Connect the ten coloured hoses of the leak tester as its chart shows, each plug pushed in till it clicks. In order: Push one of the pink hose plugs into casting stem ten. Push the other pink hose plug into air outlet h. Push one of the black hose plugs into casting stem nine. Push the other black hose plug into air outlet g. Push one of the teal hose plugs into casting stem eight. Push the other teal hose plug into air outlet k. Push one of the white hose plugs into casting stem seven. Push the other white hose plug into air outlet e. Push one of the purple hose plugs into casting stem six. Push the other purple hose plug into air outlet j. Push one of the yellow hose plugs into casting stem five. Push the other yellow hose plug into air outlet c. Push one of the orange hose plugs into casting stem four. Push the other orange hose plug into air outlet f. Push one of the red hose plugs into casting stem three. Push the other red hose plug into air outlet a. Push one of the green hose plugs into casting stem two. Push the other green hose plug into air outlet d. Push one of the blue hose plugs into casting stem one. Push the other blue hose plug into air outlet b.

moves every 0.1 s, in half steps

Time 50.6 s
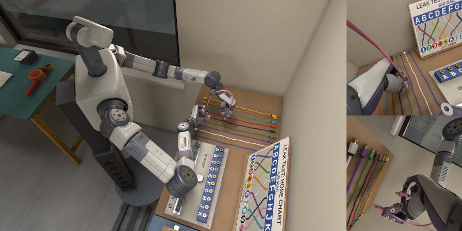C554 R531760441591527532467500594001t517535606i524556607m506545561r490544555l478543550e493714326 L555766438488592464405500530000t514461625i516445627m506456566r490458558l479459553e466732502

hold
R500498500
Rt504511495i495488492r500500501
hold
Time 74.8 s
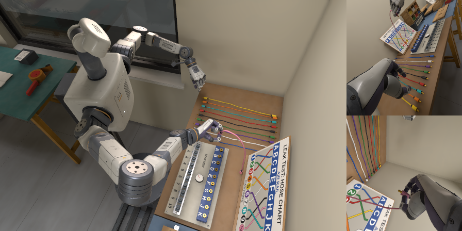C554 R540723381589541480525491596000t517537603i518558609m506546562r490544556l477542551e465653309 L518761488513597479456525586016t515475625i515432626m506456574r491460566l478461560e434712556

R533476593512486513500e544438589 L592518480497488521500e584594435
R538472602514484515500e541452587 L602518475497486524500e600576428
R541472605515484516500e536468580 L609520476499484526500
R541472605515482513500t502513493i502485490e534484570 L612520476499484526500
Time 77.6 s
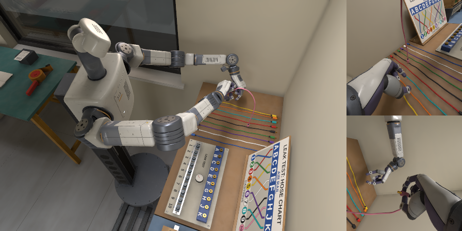C554 R559721439575563520500469595000t516537603i523558609m506546562r489544555l478542550e487655345 L572772476474593473428500570016t515475625i515432626m506456574r491460566l478461560e489723512

R456558517496500489500
R436534524495500482500t504510495i498487491m500500501r500500501l500499501e505488534
R424512529493500478500t504512494i498486490e501480533
R418498529491500476500t504514493i500483489e500486524
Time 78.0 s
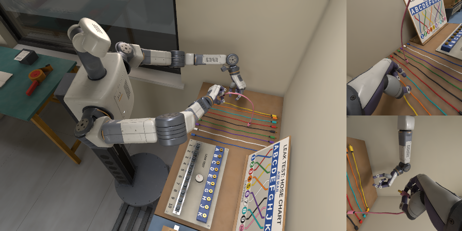C554 R548729442581555519497472596000t518537603i518559609m506546562r489544555l477542551e488655350 L572772477474593473428500570016t515475625i515432626m506456574r491460566l478461560e489723512

R420498528490500478500t503517491i504481487e502500515
R427500526490500478500t502513494i503485490m500500499r500500499l501501500e508520509
R434510524492500479500t502510496i502487492e513540503
R453522517495500485500e515556498
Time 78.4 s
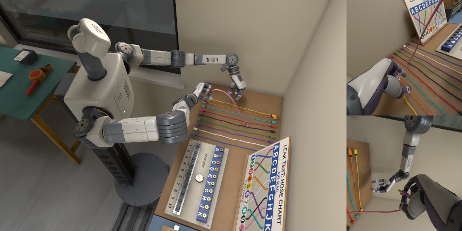C554 R533729447589544515493479598000t518537603i520559609m506546562r490543555l478542551e489658352 L572772476474593473428500570016t515475625i515432626m506456574r491460566l478461560e489723512

R472530510498500490500m500500501e514562493
R489524504e508544494
R497512500e503520497
R500502500e500504500
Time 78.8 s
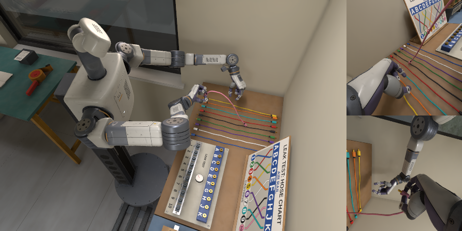C554 R530733449590540515493480598001t518537603i519559609m506546563r490543555l478542550e491667351 L573772476474593473428500570016t515475625i515432626m506456574r491460566l478461560e489723512

hold
hold
hold
hold
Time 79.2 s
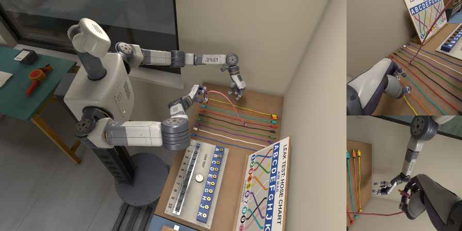C554 R530733449590540515493480598001t518537603i519559609m506546563r490543555l478542550e491667351 L572772477474593473428500570016t515475625i515432626m506456574r491460566l478461560e489723512

L509506484499496489500
L519512469499492477500
L525518453499490467500
L529518449498488463500
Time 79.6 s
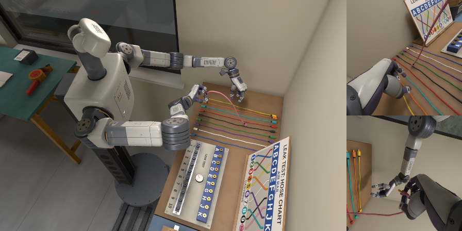C554 R530733449590540515492480598001t518537603i519559609m506546563r490543555l478542550e491667351 L576774472487595472426509567016t515475625i515432626m506456574r491460566l478461560e486727512

L530520444498488460500
L532522446498488460500
L532522446499488462500
Rt501510496r500500501 L529524449498488463500
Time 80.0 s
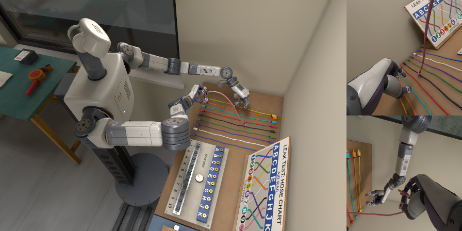C554 R530733449590540515492480598001t518537603i519559609m506546563r490543555l478542550e491667351 L583778461514595471426529561016t515475625i515432626m506456574r491460566l478461560e481735509

L524534449498490472500
L517546448499494480500
L508554451499496489500
L500550457
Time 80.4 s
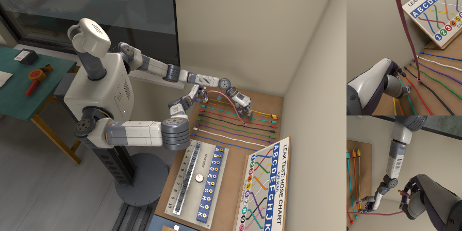C554 R530733449590540515493480598001t517537603i519559609m506546563r490544556l478542551e491667351 L588786451529591471429541557016t515475625i515432626m506456574r491460566l478461560e480741500

L493542462
L489530467
L490522472
L490514478
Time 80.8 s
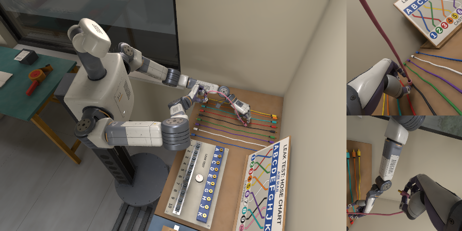C554 R530733449590540515492480598001t517537603i519559609m506546563r490544556l478542551e491667351 L586793444529591471428541556016t515475625i515432626m506456574r491460566l478461560e479743495

hold
hold
hold
hold
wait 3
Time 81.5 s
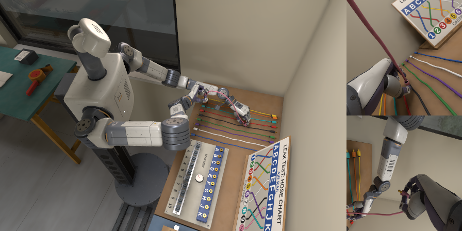C554 R530733449590540515492480598001t517537603i519559609m506546563r490544556l478542551e491667351 L585794443530591471429541556016t515475625i515432626m506456574r491460566l478461560e479744494

hold
Lt500494500i500505500
Rt501510496
Lt500494500i500505500
Lt500495500i500506500
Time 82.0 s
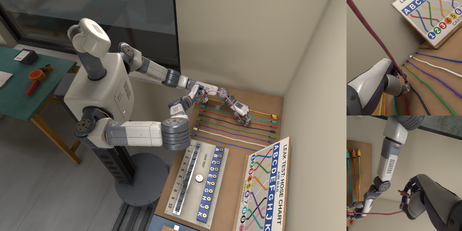C554 R530733449590540515492480598000t516537603i519559609m506546563r490544556l478542551e491667351 L585794443530591471429541556007t515469625i516437626m506456574r491460566l478461560e479744494

Lt500495500i500506500
Lt500495500i500506500
Lt500495500i501506500
Lt500494500i501506500
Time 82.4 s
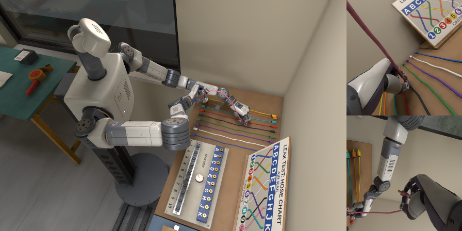C554 R530733449590540515492480598000t516537603i519559609m506546563r490544556l478542551e491667351 L585793443530591471429541556000t515464625i516443626m506456574r491460566l478461560e479744494

Lt500498499i501504499
L500500500t500494498i501506498m500500499l501500499
Lt501487496i502513496m500500497r500500497l501500497
Lt501485495i502514495
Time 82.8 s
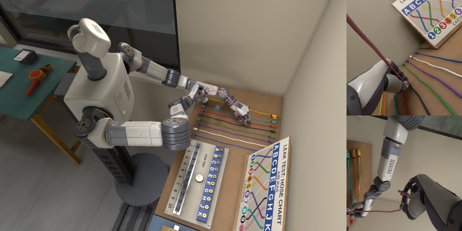C554 R530733449590540515492480598000t516537603i519559609m506546563r490544556l478542551e491667351 L585793443529591471428541556000t515459624i517448625m506456572r491460564l479461558e479744494

R499504492498500499500e499508489 L498486499t501490497i501510497m500500497r500500497l501500497
R498512475497502497500e498526469 L498462499t501489497i502511496m500500497r499500497l500500498
R497522452495504496500e494544444 L492440485500502503500t502488496i502512495m500500497l500500498
R499530435494504495500e487556427 L479428460501502511500m500500497r500500497l500500498
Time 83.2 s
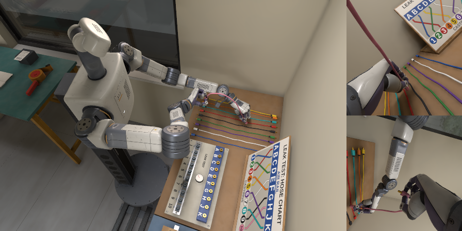C554 R529736443591539513494483598000t516537603i519559609m506546563r490544556l478542551e491671346 L584786441528591471428540557000t515459624i517449625m506456569r490460561l479461555e479743497

R498536421494506495500e483542429 L461428426501504517500t502487495i502512495m500500497r500499497l500499498
R496540408492506493500e479530431 L449432404501504523500m500500497l500499498e505492494
R494546401490508494500e474522432 L441444389499506526500m500500497r500499498l500499498e509494489
R495548397490508494500e464538420 L437458384499506528500m500500497r500499498l500499498e520498456
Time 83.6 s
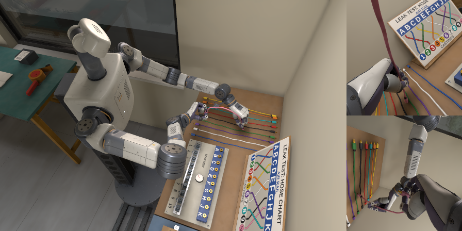C554 R529744425593536507497489599000t516537603i519559609m506546563r490544556l478542551e487678332 L574774422514594470425529559000t515458624i517449625m507456565r490459558l478459553e481742497

R496546398490508494500e455548415 L437466378500506530500m500499498
R496548398490508494500e442562406 L435476374500506530500m500499498r500499499l500499499
R495546403491506492500e443550420 L436484379502506528500r499499499l500499499
R496542411492506493500e439548427 L439484385500506527500r499499499
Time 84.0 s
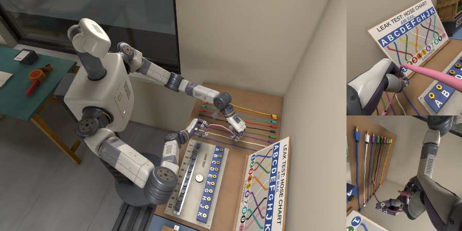C554 R528752405595531500502495600000t516537603i519559609m506546563r490544556l478542551e476688315 L560769398494595471423514562000t515458624i517449625m507455563r490458556l478458551e484741483

R498536424492506493500e444538440 L444486397502506525500r499498499
R497534431493506496500e447532448 L452486407501506523500
R499528438493504496500e449530458 L458488418500504518500r500499500
R499526446494504498500e455524463 L464490431500502516500
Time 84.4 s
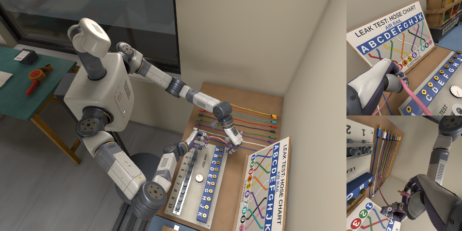C554 R527758393596529496505499600000t516537603i519559609m506546563r490544556l478542551e466695304 L552766382481594471424504565000t515458624i517449625m507455563r489457556l478458551e487738470

R499518462497504497500 L473496452501502511500
R500508482 L487496475
hold
R500500503
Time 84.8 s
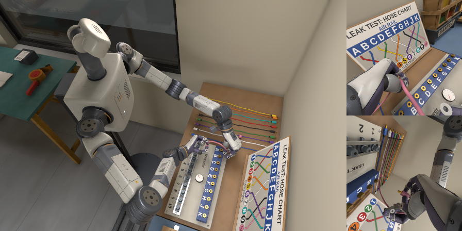C554 R527760388596527494506500600000t516537603i519559609m506546563r490544556l478542551e462697301 L548766376476593472424500565000t515458624i517449625m507455563r490457556l478458551e487737465

hold
Rt501510495
hold
L498500499
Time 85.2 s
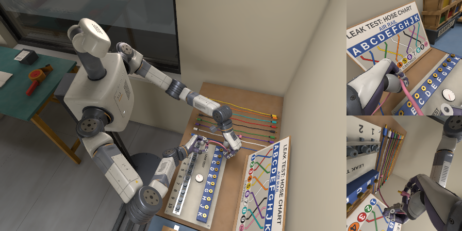C554 R527760388596527494506500600000t515537603i519558609m506546563r490544556l478542551e462697301 L548766376476593472424500565000t515458624i517449625m507455563r490457556l478458551e487737465

R500498500
hold
L498500499
L498500499
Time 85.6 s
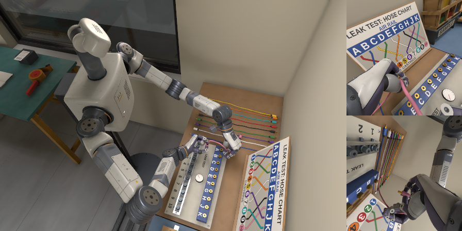C554 R527760388596527494506500600000t515537603i519558609m506546563r490544556l478542551e462697301 L548766376476593472424500565000t515458624i517449625m507455563r490457556l478458551e487737465

hold
hold
B500500496
B500500485
B500500468
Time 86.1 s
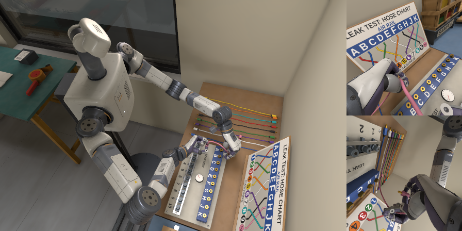C554 R527760386596527492508500600000t515537603i519558609m506546563r490544556l478542551e460697300 L547766374475593472425500566000t515458624i517449625m507455563r490457556l478458551e488737464

B500500450
L498500496500500500500 B500500438
B500500433
B500500433
